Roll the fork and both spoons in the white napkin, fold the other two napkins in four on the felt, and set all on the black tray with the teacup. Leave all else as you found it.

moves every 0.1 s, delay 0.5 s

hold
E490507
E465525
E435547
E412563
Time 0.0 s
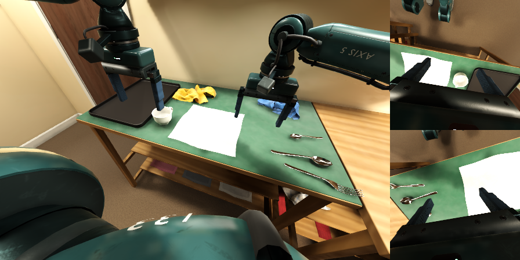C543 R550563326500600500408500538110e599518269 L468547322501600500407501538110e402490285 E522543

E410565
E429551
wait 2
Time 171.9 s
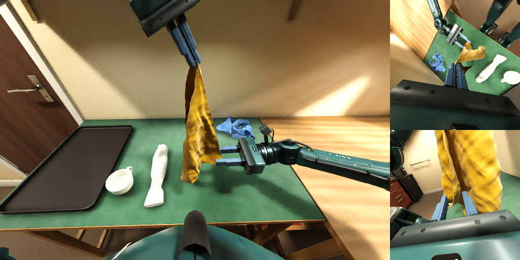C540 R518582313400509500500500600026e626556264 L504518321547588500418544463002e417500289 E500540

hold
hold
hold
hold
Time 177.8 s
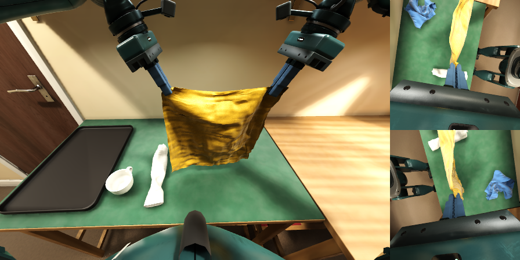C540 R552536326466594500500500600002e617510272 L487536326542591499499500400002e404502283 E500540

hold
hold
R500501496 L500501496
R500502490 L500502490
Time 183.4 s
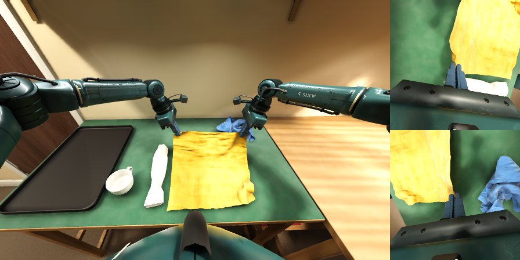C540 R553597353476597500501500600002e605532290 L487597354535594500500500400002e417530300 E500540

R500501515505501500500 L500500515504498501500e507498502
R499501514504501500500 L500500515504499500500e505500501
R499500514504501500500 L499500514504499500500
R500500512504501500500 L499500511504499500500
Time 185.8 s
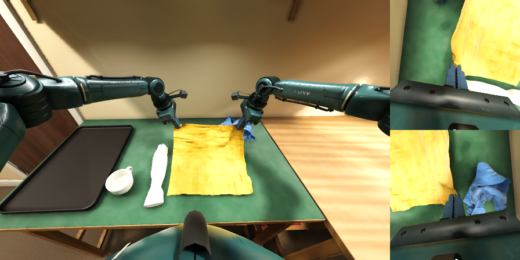C540 R552595363476596516504485599002e605530290 L486595363534593516505515401002e417527300 E500540

R499500478503501500500 L498501479503499501500
R498502478504501499500 L498501478504499501500
R498502477505501499500 L498502477506498502500
R498503477506501498500 L498503477506498503500
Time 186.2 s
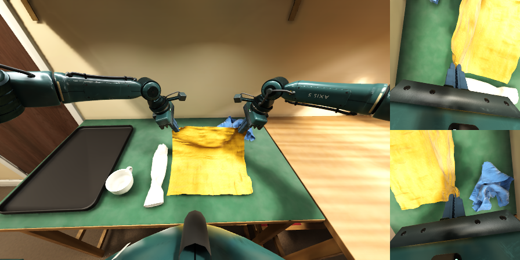C540 R552592353477595521506480598002e613527283 L485592353533592520506519402002e410521295 E500540

R499503479506501498500 L502505477505499502500e487517497
R499503484504501499500 L510506479503502501500e482554503
R499502490502501500500 L506504487502501500500e482575501
R500502493502500500500e504498495 L493501496502497501500e484569495
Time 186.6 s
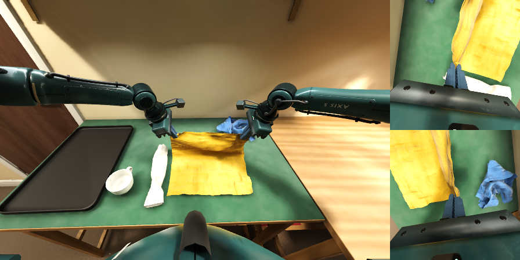C540 R551592343478594527507474596002e618527277 L484592343532591526508525404002e406516291 E500540

R500501492502500500500 L490501497502496501500e489543492
R499501492502501500500 L496501494503498500500e497522495
R500503490503501499500 L501503490503499501500e499525496
R500506484504501500500 L502506484504499500500e502546491
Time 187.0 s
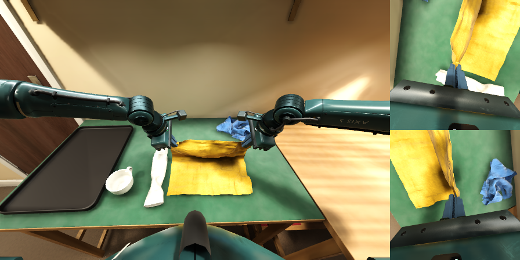C540 R551594335480592534508467594002e622528273 L486594333530590532507532405002e399535291 E500540

R500509479505501500500 L501510479505499500500e503557485
R500512477506501500500 L500513477506498500500e504553481
R500515478506501500500 L501515478506498500500e505546480
R500516479506501500500 L501517479506499500500e504540478
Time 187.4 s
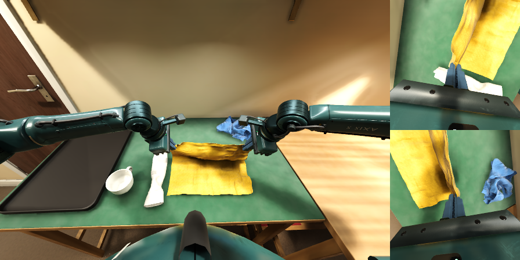C540 R551594331481591537509464593002e623527271 L483594331527589537510536407002e396550288 E500540

R500517481506501500500 L500517480506499500500e503532478
R500516483505501500500 L500516483505498500500e502525480
R500515486504501500500 L501515486504498500500e502521482
R500514488504501500500 L501515487504499500500e501518483
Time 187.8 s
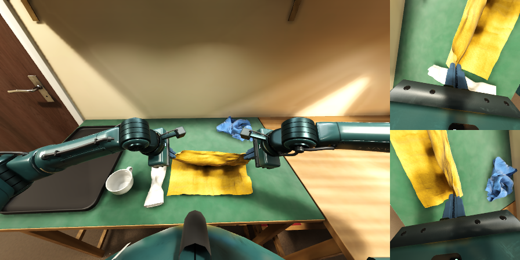C540 R551599322482587545510456589002e627531266 L483599322527585545513543411002e398573281 E500540

R499515489504501500500 L500516488504499500500e500515483
R499515489504501500500e501517497 L500516489503499500500e500514482
R500514491503501500500e502518495 L500515491503500500500e501513482
R501512493502500500500 L501512493503500500500e501511484
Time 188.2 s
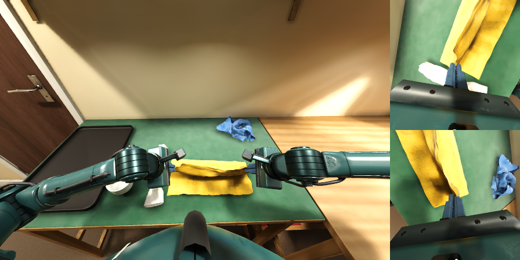C540 R551606314483583552511449585002e628537264 L483606315525581552515550415002e399585271 E500540

R499510495502500501500e502518492 L500510494e502510486
R499508496502501500500e504528484 L500509495502499500500e502510486
R501506497e504528482 L500510495502499500500e502509485
R501503499501500500500e503519485 L500510495502499500500e501508486
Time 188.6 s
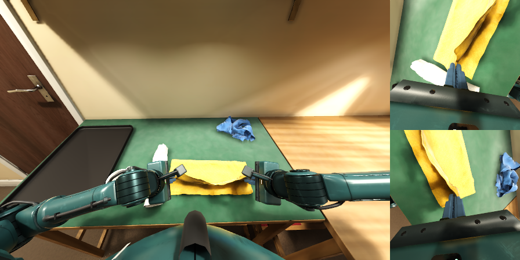C540 R550613309483580557512444582002e629544263 L483613309525578557517554418002e399591264 E500540

R501501500e502509491 L500506497e501505491
hold
L500500500
hold
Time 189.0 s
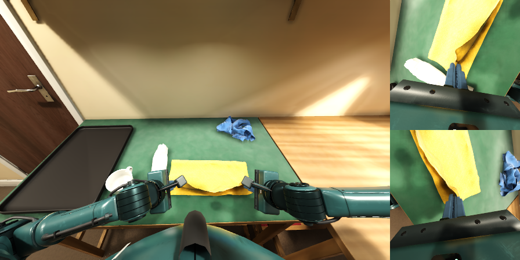C540 R550617307484579559513442580002e630554258 L483617307524576560517557420002e399596257 E500540

L500501500
R500503499497500500500 L500502500497501501500
R500505498494499500500 L500503499493502501500e504502501
R500507498491498500500 L500504500490503502500e507506500
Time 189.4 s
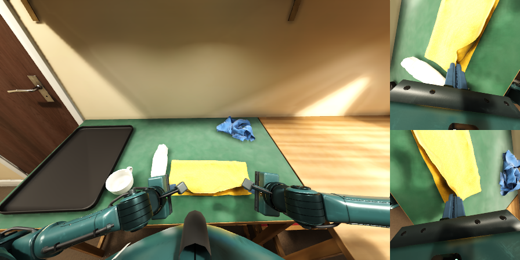C540 R550617307483578560513441580002e630556256 L483620306524576561518558421002e400597255 E500540

R500509497489497500500 L499505499488504502500e510507502
R500508497490498499500 L500504499489503502500e509506502
R499506498492498500500 L500503499492502502500e508504502
R500503499496499500500 L500501499496501501500
hold
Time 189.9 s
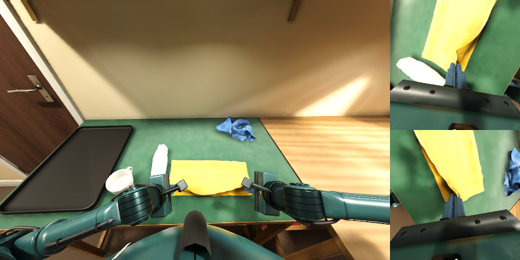C540 R551620306483583553512449585002e630555257 L483621306524581553514551415002e402598255 E500540

R500500499 L500500500
hold
R500500500500500500514 L500500500500500500514
L500500500
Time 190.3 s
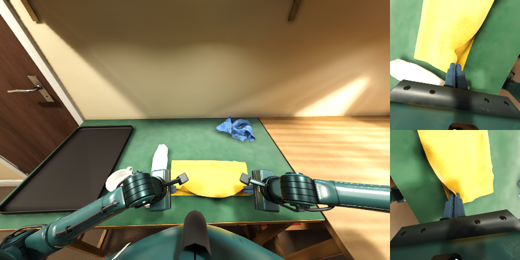C540 R550622305482589542509459591002e629554258 L483622305523588542510541409002e405600256 E500540

hold
hold
R500500500
R500500498499500500500 L500500498499501500500e502503498
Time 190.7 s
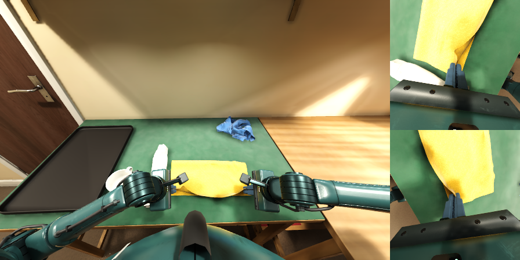C540 R550622305482589542509459591007e629554258 L483622305524588542510541409003e405600256 E500540

R500500496497499500500 L500500496497501500500e504505496
R500500493495499500500 L500499493496501500500
R500499491494499500500 L500499491494501500500
R500499490493498500500 L500500490493502500500
R500499489493498500500 L500500489493502500500
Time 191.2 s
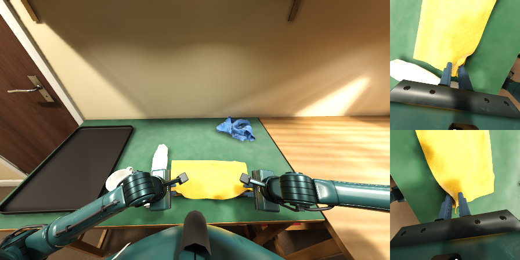C540 R550622305482589542509459591016e629554258 L483622305524588542510541409016e405600256 E500540

R500500491493499500500 L500499490492502500500
R500499493492499500500 L500498493492502500500
R501495495492498499500 L501495496492502501500
R501491496492498499507 L502491496492502502507
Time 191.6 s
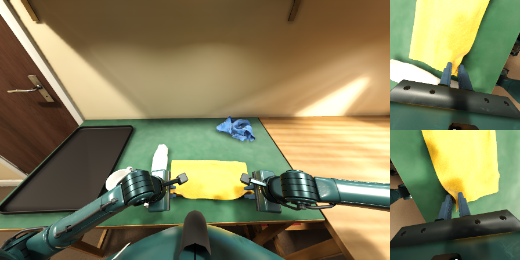C540 R550622302481592535508466594016e630553258 L483622302525590535508534406016e406601255 E500540

R502486497492498498500 L502486497492501504500
R504482497492498497500 L502481498492501505500
R504480498492499497500 L503479498492502506500e515490531
R503480498492499497507 L503480498493502506507e509483533
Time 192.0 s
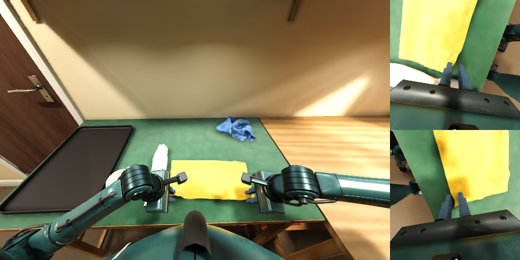C540 R551621298480595524506477597016e630552259 L483621298525594523505523403016e408601258 E500540

R502484498494499497500 L502484499495501504500e504482527
R502489499497499498500 L502489499496500503500e500484520
R501495500 L501495499e499490510
R501499500499500500500 L500499500
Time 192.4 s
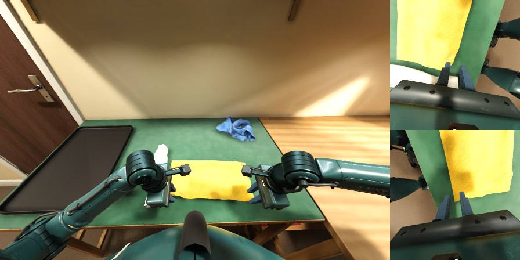C540 R552614296483598511502489599023e629548261 L484614297520597511501511401023e415599268 E500540

hold
hold
hold
Le493490506
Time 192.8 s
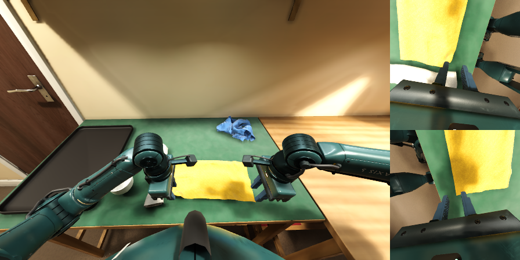C540 R552608296486599504501496600030e629546263 L485608296514599503499504400030e416592277 E500540

Le486480512
Le485476513
Le489482509
hold
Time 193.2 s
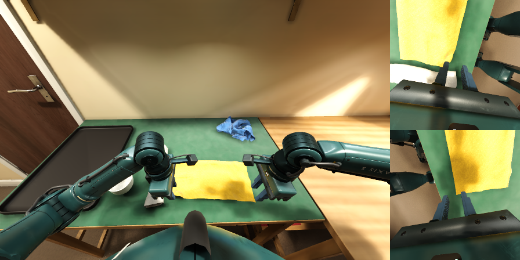C540 R553608296486599503501497600030e628546263 L485608296514599503499503400030e415592277 E500540

hold
R500500501500501500500 L499499501500501500500
R500500501500502499500 L497499501500502500500
R499501502500504499500 L496498501500503500500
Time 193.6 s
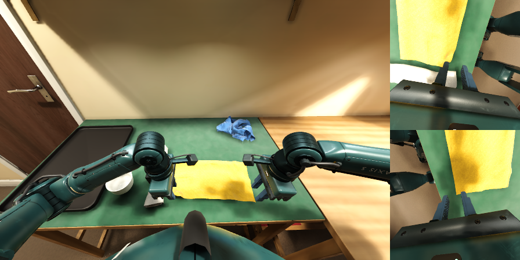C540 R553608296486599503501497600030e629546263 L485608296514599503499503400030e410584282 E500540

R499501502500505500500 L495497502500504500500
R500501502500507500500 L493496503501506501500
R500501503500509499500 L490495503501508501500
R499501504500510499500 L489494503501509501500e486485501
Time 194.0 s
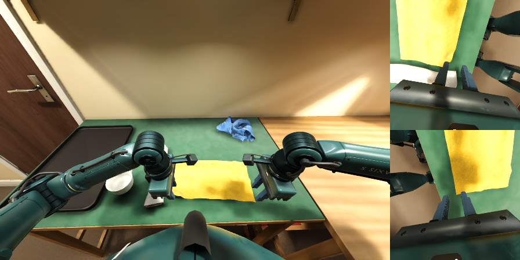C540 R553608296487599504503497600030e628546263 L484608296514599503497503400030e409583282 E500540

R498502504500511499500 L488494504501510501500e482480502
R499502504499513499500 L487493504501511500500e484483499
R499502505499514499500 L486493504501512500500
R499502506499514499500 L484492505501513501500
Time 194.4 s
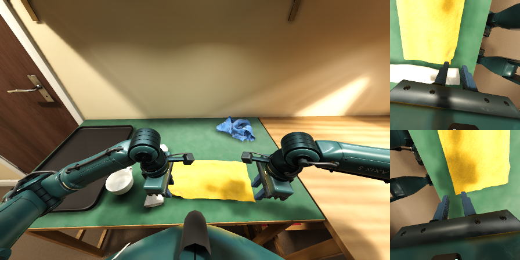C540 R552609297488599505513497599030e628547264 L481606297513599503489505401030e406581282 E500540

R499503506499515498500 L483491505501514501500
R498503506499516498500 L483491506501514501500e483483495
R498503506499517499500 L482491506501515500500e482479494
R499503506499517499500 L482490506502515500500e483482492
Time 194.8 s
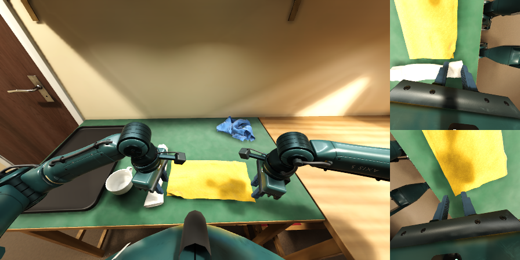C540 R552609299490599506532497595030e626548267 L476603299513599503472507404030e400574281 E500540

R499503506499517499500 L482490506502515500500
R498503507499518499500e495499508 L482490506501515500500
R498503507499518499500 L481491506501515500500
R498503506499517499500 L481491506502516500500
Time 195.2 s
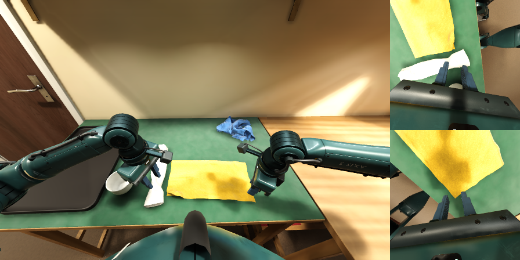C540 R551611302494600506554498584030e624549270 L468599302513599502452508413030e392567279 E500540

R499504506499517499500 L481490506502516500500
R499504506498517499500 L482490505502515500500
R499504506498517500500 L482491505502515500500
R498504506499516500500 L483491505501515500500
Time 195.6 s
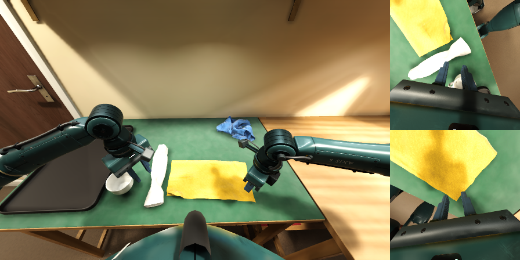C540 R551612305497600506575498567030e622549274 L460595304514599502433511427030e386562274 E500540

R498504506499516500500 L484491505501514499500
R499504506499515500500 L484492505501513499500
R499504506499514500500 L485493505501512500500
R499504505499513500500 L486493505501511500500
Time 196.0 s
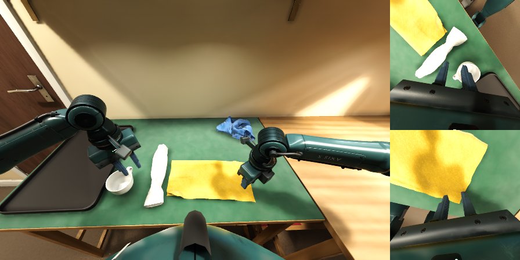C540 R550614307499600504589499545030e620551276 L452591307514599502418513445030e382558269 E500540

R499504504499512500500 L487493504501511499500
R499504504499510500500 L489494503501510499500
R500504504499509500500 L491495503501508499500
R500504503499508500500 L492496503501506500500
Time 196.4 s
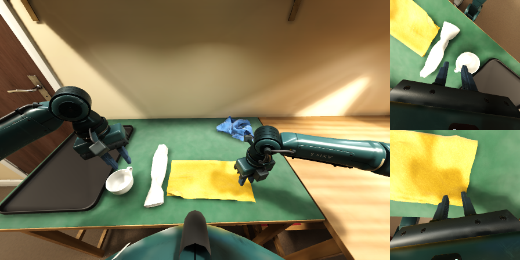C540 R549616310500600502597500523030e618553278 L445587309516599501408515463030e379555266 E500540

R499504503499506500506 L494497502500505500500
R499504502500504500500 L496498501500504500500
R500505501500502500500 L497499501
R500505501 L499499500500501500500
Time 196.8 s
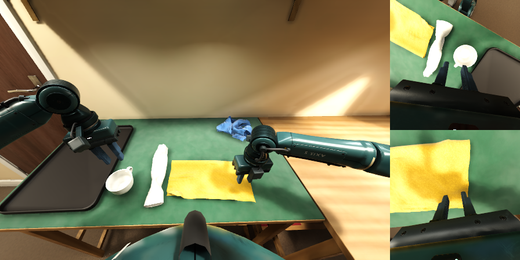C540 R549617312500600501600500507030e617554279 L440584311517599500404517478030e377553263 E500540

R500505501
R500506501
R500508501
R500508500
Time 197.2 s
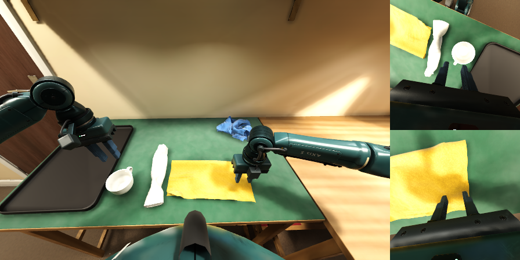C540 R549619313500600500600500500036e616555279 L438583311517599500403517483030e376553263 E500540

R500508500
R500507500
R500506501
R500504501e500498501
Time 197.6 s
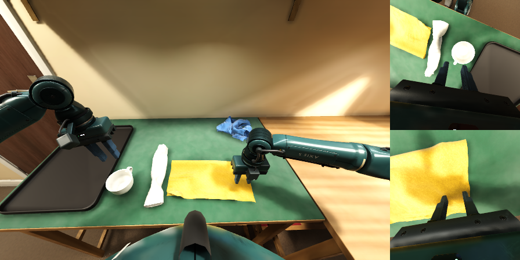C540 R549622313500600500600500500036e615556279 L438583311517599500403517484030e376553263 E500540

R500503500
hold
hold
hold
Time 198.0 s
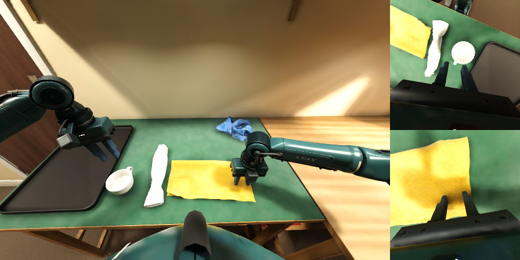C540 R549625313500600500600500500036e615558279 L438583311517599500403517484030e376553263 E500540

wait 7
R500502501
R500502502
R500501504
R500501506
R500502507
R500501507
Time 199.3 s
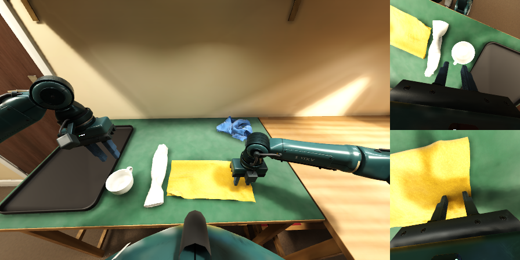C540 R549625313500600500600500500036e615557280 L438583311517599500403517484030e377553263 E500540

R500501507
R500501506
R500501505
hold
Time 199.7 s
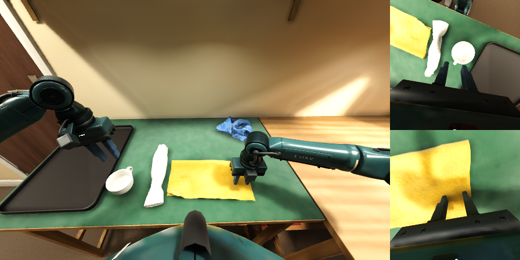C540 R549625315500600500600500500036e614557281 L438583311517599500403517484030e377553263 E500540

R500501502
hold
hold
hold
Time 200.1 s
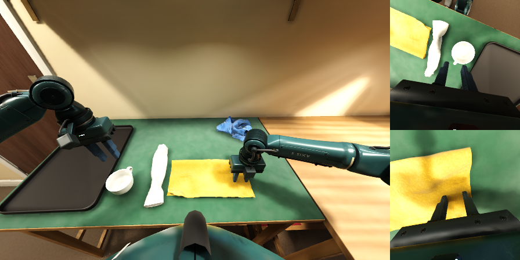C540 R549625318500600500600500500036e613557282 L438583311517599500403517484030e377553263 E500540

L505503500500501500496
L511506500500501501491
L519510499500502502500
L526513499500503503496
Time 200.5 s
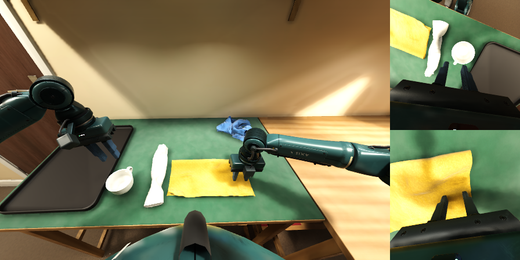C540 R549625318500600500600500500036e613557282 L438583311517599500403517484030e377553263 E500540

L533517498500504504500
L538520498501504504496
L542522498501504504500
L543524498501505504496e531510530
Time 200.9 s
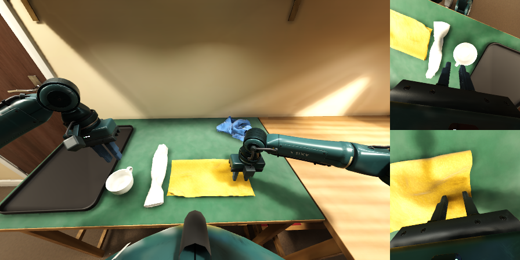C540 R549625318500600500600500500036e613557282 L442586311516599500402515486021e379555266 E500540

L542525498501505504500e531508527
L540525498501504504500e533512524
L536525498500504503500e532514519
L531524499500504502492
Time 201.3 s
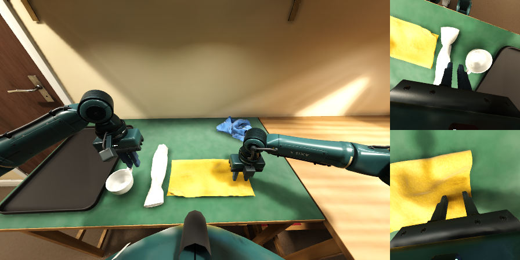C540 R549625318500600500600500500036e613557282 L459594310510600499401509492013e389562278 E500540

L523522499501503502500
L516520499
L509519500
L504518500500500500500
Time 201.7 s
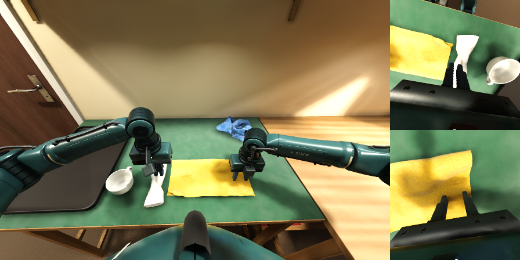C540 R549625318500600500600500500036e613557282 L476605309503600499400503498008e404566289 E500540

L502518500
L502519500
L501517500
L501514500
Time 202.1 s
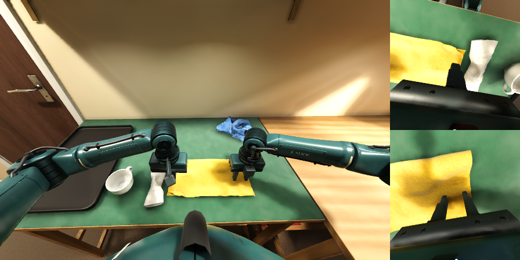C540 R549625318500600500600500500036e613557282 L484614308501600500400501501000e411571291 E500540

L501511500
L501507500
hold
L500502500
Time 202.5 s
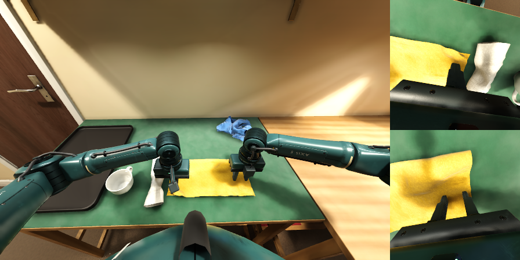C540 R549625318500600500600500500036e613557282 L485622308501600500400501501000e412574290 E500540

hold
hold
hold
L501502502
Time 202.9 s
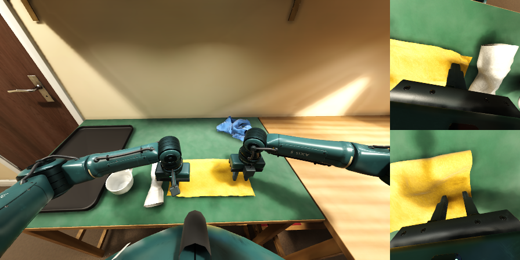C540 R549625318500600500600500500036e613557282 L485625308501600500400501501000e412576289 E500540

L503502503
L505502505
L506502507
L507502508
L507502509
L507502509
L507502508
L505502506
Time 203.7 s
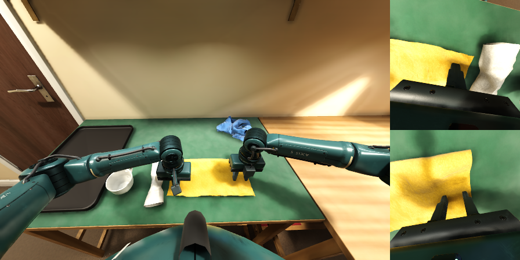C540 R549625318500600500600500500036e613557282 L487625310501600500400501501000e414576290 E500540

L503502504
hold
hold
hold
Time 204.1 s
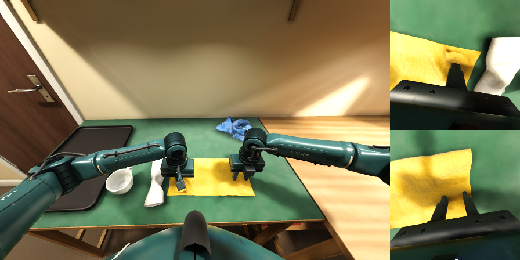C540 R549625318500600500600500500036e613557282 L490625313501600500400501501000e418575292 E500540

L500499500
L499495499
L498493498
L497493496
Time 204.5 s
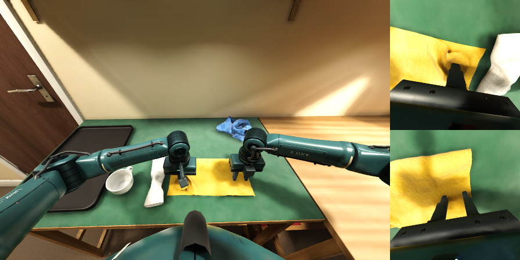C540 R549625318500600500600500500036e613557282 L491625314501600500400501501000e418575292 E500540

L496495493
L496499490
L497501489
L498502490
L499504494
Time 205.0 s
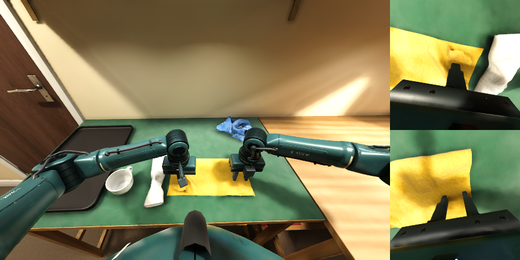C540 R549625318500600500600500500036e613557282 L490623313502600500400502501000e417575292 E500540

L499506498
L500507500
L500507501e499499500
L499504500
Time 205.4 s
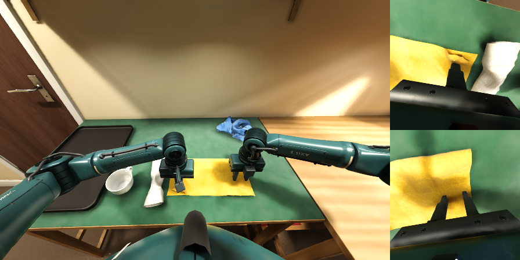C540 R549625318500600500600500500036e613557282 L489623309501600500400501501000e415575291 E500540

L496502498
L493502496
L491502495
L489502494
